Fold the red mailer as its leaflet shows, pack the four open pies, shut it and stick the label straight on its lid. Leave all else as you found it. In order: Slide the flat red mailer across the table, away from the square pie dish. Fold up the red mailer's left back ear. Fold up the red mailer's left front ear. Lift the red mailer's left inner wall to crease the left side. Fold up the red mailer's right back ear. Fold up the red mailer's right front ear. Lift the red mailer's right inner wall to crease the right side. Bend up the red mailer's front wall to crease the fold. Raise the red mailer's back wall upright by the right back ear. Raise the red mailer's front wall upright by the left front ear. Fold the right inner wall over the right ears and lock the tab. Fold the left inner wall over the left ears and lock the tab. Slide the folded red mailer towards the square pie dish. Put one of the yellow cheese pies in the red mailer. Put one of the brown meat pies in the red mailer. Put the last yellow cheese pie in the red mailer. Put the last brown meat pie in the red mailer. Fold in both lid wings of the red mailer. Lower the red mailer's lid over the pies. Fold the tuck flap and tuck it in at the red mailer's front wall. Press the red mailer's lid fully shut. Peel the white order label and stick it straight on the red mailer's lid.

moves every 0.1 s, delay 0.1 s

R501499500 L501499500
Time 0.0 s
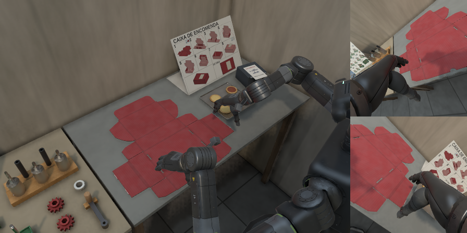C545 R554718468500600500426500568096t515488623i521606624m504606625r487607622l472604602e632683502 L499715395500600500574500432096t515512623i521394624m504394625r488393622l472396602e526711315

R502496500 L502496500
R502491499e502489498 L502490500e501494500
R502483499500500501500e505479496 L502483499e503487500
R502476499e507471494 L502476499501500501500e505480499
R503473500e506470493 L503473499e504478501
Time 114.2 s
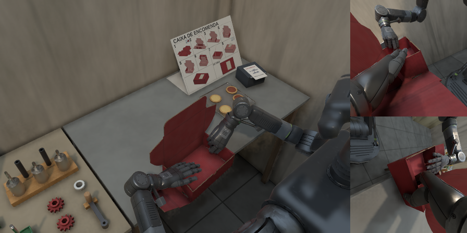C545 R540740445473592530450513414004t516538623i524560625m505554623r490543556l478542551e629715426 L505747399539592506429535439028t551395574i527357596m504347602r483355597l460377585e494719313

R500501502485511502500i498489496
R500505503486513499500i498492497m500495497
R500509503486514497500t497520492i499494498m500496498 Lt500501501
R501513504487513496500t499522491i500497498m500497498
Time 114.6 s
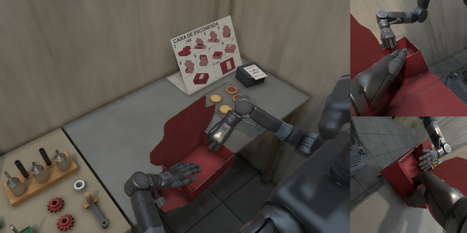C545 R540739444475595516437497422005t512533624i523554623m505553622r490544556l478542551e629717424 L505747398539592506429535439028t551395574i527357596m504347602r483355598l460377585e494719313

R501514504490508497500t506524491i499496498m500499499
R502514505494504498500 Lt500500501
R502515505 Lt501500501
Ri500498500 Lt500500501
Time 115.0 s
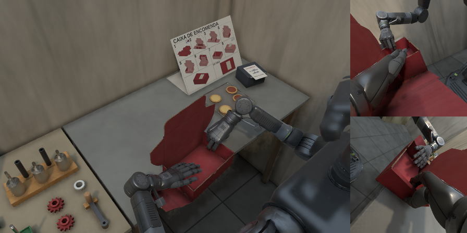C545 R540739444477597512431492428006t510531624i522552622m505552621r490544555l478542551e628717424 L505747398540592506429535439028t551395574i527357596m504347602r483355597l460377585e494719313

Lt500501500
hold
Lt499500500
Lt501500501
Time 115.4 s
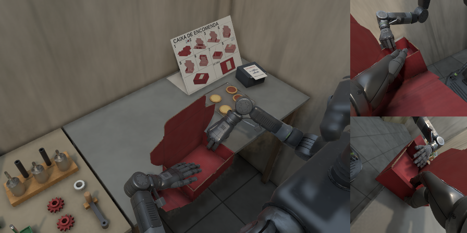C545 R540739444477597512431492428006t511531624i523552623m505552621r490544555l478542551e628717424 L505747398540592506429535439029t550395574i527357596m504347602r483355597l460377585e494719313

R502517504 Lt502501501
R502520504 Lt500500501
R502521504 Lt498500500
Lt499500500
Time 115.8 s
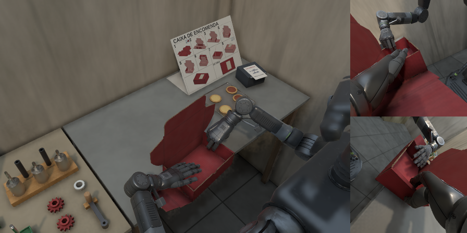C545 R540739444476596513431492428006t511531624i523552623m505552621r490544555l478542551e629717424 L505747398540592506429535439029t552395574i527357596m504347602r483355597l460377585e494719313

R503521505 Lt498500500
Lt498499500
hold
hold
Lt499500501
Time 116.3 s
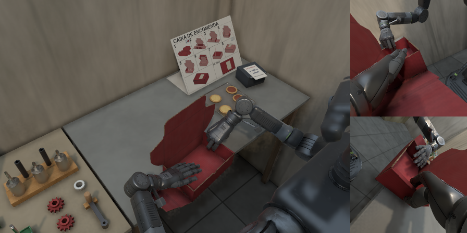C545 R540739444476596513431493428006t511531624i523552623m505552621r490544555l478542551e629717424 L505747398540592506429535439027t550394574i527357596m504347602r483355597l460377585e494719313

R503518504t503515496i500499499 Lt500501501
R503510504t500501500i500499500m500499500r500500501 Lt501501501
R503504504495500497500t500499500i500501500m500501500
R502500504499498498500t500499500i500502500m500502500 Lt499500501
R501499503504495498500t501498500i500503500m500503500
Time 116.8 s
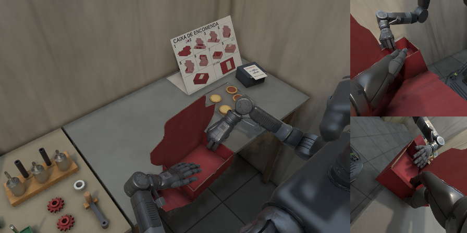C545 R540739444478597512431493428009t510529625i523553623m505553621r490544556l478542551e628717425 L505747399539592506429535439028t551395574i527357596m504347602r483355597l460377585e494719313

R500500501509491498500t501497500i500503500m500503500
R499501499513488498500t500496500i500503500m500504500r500500499 Lt499501501
R499502497515487498500i500502500m500502500e498498502 Lt500501501
R499502497515487499500
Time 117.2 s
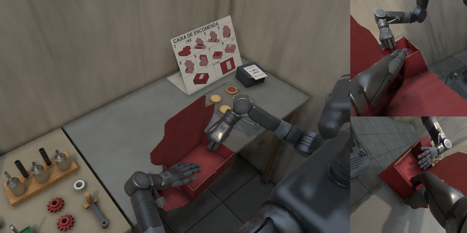C545 R540739445479595522440505420016t511526625i523557623m505557621r490544556l478542551e628715426 L505747399539592506429535439028t550395574i527357596m504347602r483355597l460377585e494719313

R498502497515487499500t501500500i500502501m500502502r500498502l500499501 Lt499500501
R498503498516487498500t503502500i501504502m500504503r500499503l501497503
R499503498516487498500t503503500i501505502m501505503r500498504l501498505 Lt498499500
R500502498513489499500t503506499m501504502r500498509l501499507
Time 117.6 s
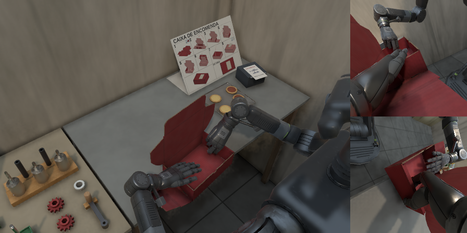C545 R539740444475589538456525414019t512526625i523560625m505560624r490542558l478540553e628714428 L505747399539592506429535439028t550395575i527357596m504347602r483355597l460377585e494719313

R500501499508493499500t502510498i500499500m501500500r500498506 Lt499500500
R500501500t502517496i499495499m500496499r500499502l500501501
R500501501501499500500t502526491i498489496m499490496r500500497l501500498 Lt500501501
Rt504535485i497484494m499486494l501500497 Lt500500501
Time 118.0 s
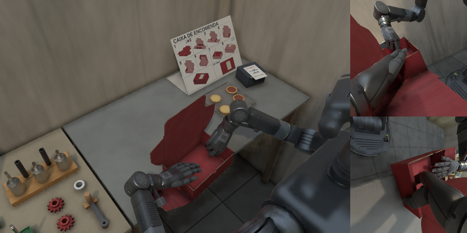C545 R540741445473585545463534413015t515530624i523561625m506560624r490540564l478540558e628714428 L505747399539592506429535439028t549394574i527357596m504347602r483355597l460377585e494719313

R500500500t504535482i497482492m499487493r500500497l501501498
R501500499t503534483i498480492m500491495r500500497l500500498 Lt499500500
R501501500t501533483i498479491m500491495l500500498 Lt501501500
Rr500501497l500500498
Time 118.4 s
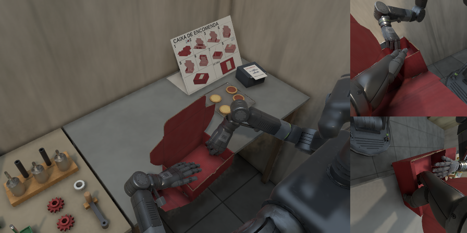C545 R540740445472585545463533413005t518537623i524560625m506552621r490540560l479540555e629714428 L505747399539592507429535439028t550394574i527357596m504347602r483355597l460377585e494719313

Rt499533483l500501498 Lt500500501
Rt498533483l500501498 Lt499500500
Rr499501498l500501498 Lt498499500
Lt500501500
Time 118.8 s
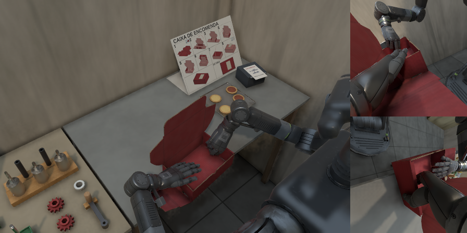C545 R540740445472585545463533413005t519536623i524560625m507552621r490541557l478541552e629714428 L505747399539592506429535439028t550394574i527357596m504347602r483355597l460377585e494719313

hold
Lt501501501
Rt497533483r500501499l500501500
Lt502501501
Rt495531485i497481492m499491496 Lt500500501
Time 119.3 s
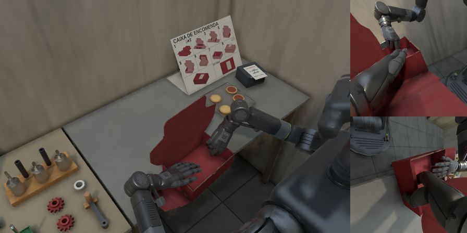C545 R540740445472585545463533413005t519536623i524560625m507552621r490543556l478542551e629714428 L505747399539592506429535439028t551395574i527357596m504347602r483355597l460377585e494719313

R501500501495503500500t494529486i497482492m499493496r500501500
R501499502489507502500t493527488i497483493m499493497
R502498502484510503500t493526489i496484494m499494497 Lt500501500
R501498502484510503500t493524489i497485494 Lt499500500
R501497502484510503500t494523490m499493496 Lt499500500
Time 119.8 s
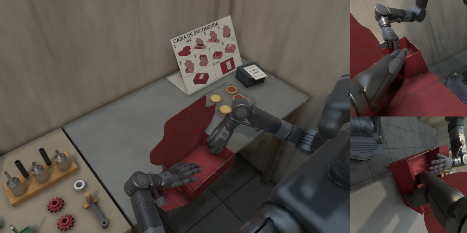C545 R540740445473590534454519413005t516537623i523559625m506554622r490543556l478542551e630715427 L505747399539592506429535439028t551395574i527357596m504347602r483355597l460377585e494719313

R500497502484510504500t495522490 Lt498499500
R500500502485511502500t495520492i498488496m499493496
R500504502485512499500t496522490i498490496
R500508502486513497500t497525489i498493497 Lt499500501
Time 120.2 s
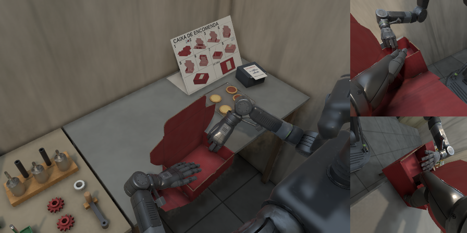C545 R540740445473594519441500419005t513534624i523555624m506552621r490544556l478542551e629716425 L505747399539592506429535439027t550394574i527357596m504347602r483355597l460377585e494719313

R500512503487513496500t499527488i499495498
R501514504490510497500t507530487i499494497m500497498 Lt500501501
Rm500498499 Lt501501501
Ri499497498
